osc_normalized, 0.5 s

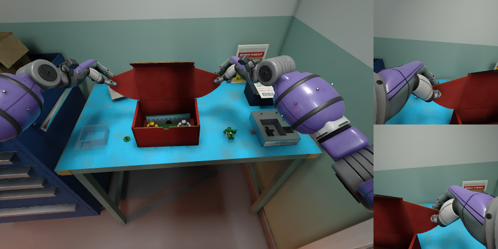R 688 -196 196, 31 59 -75, 95 -27 18, 0, tips 15 39 124, 23 52 125, 5 53 125, -10 40 62. L 722 168 196, 20 -63 -75, -98 -10 -18, 0, tips 15 -39 124, 23 -52 126, 6 -52 125, -10 -41 61. Base. Head -8 47. Camera 147 -11 557, 68 -9 -73, -14 -99 0

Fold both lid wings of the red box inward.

[-0.181, 0.071, 0.006, 0.127, 0.215, -0.375, 1.00, -0.005, -0.025, 0.010, 0.000, 0.000, 0.000, 0.002, 0.010, 0.005, 0.000, 0.006, -0.020, -0.194, -0.029, 0.008, -0.079, 0.231, 0.377, 1.00, 0.001, 0.029, 0.012, 0.001, -0.007, 0.002, 0.005, -0.005, 0.006, 0.000, -0.008, -0.020, 0.000, 0.000, 0.000, 0.000, 0.000]
